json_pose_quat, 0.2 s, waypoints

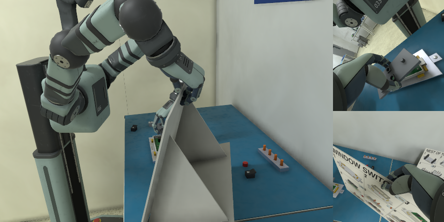R 486 -440 346, -21 54 -82, 97 0 -25, 0, tips 12 32 104, 18 42 105, 3 42 105, -10 41 103. L 387 -45 84, -1 1 -100, 85 53 0, 51, tips 12 -7 105, 20 -71 105, 5 -71 105, -8 -36 47. Base. Camera 518 -1004 517, -12 93 -35, 99 10 -6
{"right": {"position": [0.486, -0.440, 0.346], "rotation": [0.283, -0.699, -0.647, -0.111], "gripper": 0.000, "thumb": [0.012, 0.032, 0.104], "index": [0.018, 0.042, 0.105], "middle": [0.003, 0.042, 0.105], "ring": [-0.010, 0.041, 0.103]}, "left": {"position": [0.387, -0.045, 0.084], "rotation": [0.005, -0.483, -0.875, -0.001], "gripper": 0.051, "thumb": [0.012, -0.007, 0.105], "index": [0.020, -0.071, 0.105], "middle": [0.005, -0.071, 0.105], "ring": [-0.008, -0.036, 0.047]}, "base": [0.000, 0.000, 0.000]}

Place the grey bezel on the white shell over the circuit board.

{"right": {"rotation": [0.283, -0.700, -0.647, -0.111], "gripper": 0.001, "thumb": [0.014, 0.059, 0.090], "index": [0.016, 0.024, 0.094], "middle": [0.004, 0.037, 0.103], "ring": [-0.010, 0.037, 0.100]}, "left": {"position": [0.375, -0.054, 0.077], "rotation": [0.004, -0.550, -0.835, 0.002], "gripper": 0.036, "thumb": [0.013, -0.020, 0.104], "index": [0.019, -0.064, 0.105], "middle": [0.005, -0.064, 0.104], "ring": [-0.008, -0.035, 0.047]}}
